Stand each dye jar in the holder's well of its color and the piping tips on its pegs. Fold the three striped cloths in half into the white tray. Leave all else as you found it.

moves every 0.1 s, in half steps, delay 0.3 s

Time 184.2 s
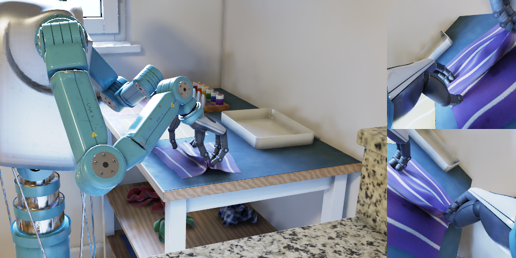C518 R515614550500600500593500536000t517544622i521557625m504555624e454597487 L498619593500600500407500464039t515479624i521424625m504425625e443595646

Lt500496500i500505500m500505500
Lt499504502i500499501
Lt499506502m500502501
Lt499505502i500498501
Lt499504502
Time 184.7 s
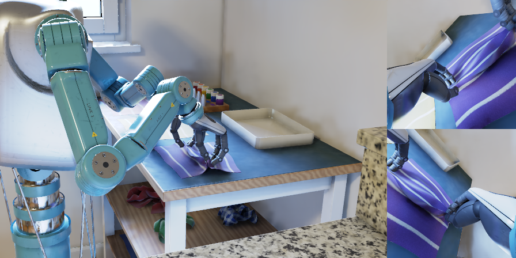C518 R515614550500600500593500536000t517544622i521557625m504555624e454597487 L498619593500600500407500464013t516463622i521437624m504432624e443595646

Li500498501
hold
Lt500502500i500499500m500502500
hold
Lt500504501i501498501m500500501
Lt500505501i501497501m500499501
Lt500505501
Lt500499500i499500500
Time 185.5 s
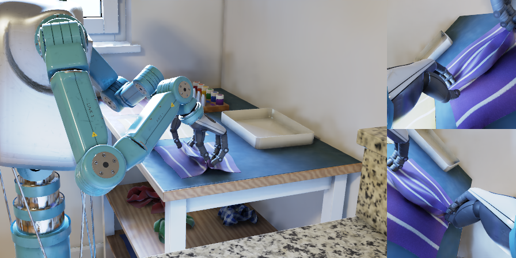C518 R515614550500600500593500536000t517544622i521557625m504555624e454597487 L498619593501600500407501464020t515469624i521435625m504434625e443595646

Lt500495499i500503500m500501500
Lt501490498i500506499m500503499
Lt501489497i500507498m500504499
Lt501486495i499511496m500506498
Lt502482493i499514495m500507498
hold
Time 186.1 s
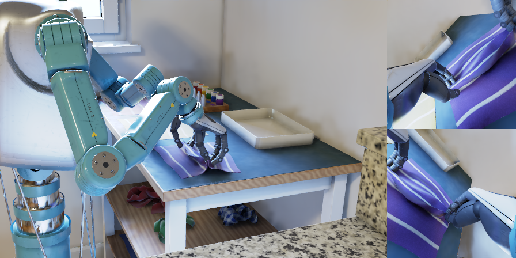C518 R515614550500600500593500536000t517544622i521557625m504555624e454597487 L498619593501600500407501464011t516463623i521437625m504435624e443595646

Lm500505498
Lt502485494i500512496m500505499
Li500513496m500506499
Lt502484493m500506498
Lt501483493i499514495m500506498
Li499514495m500506498
hold
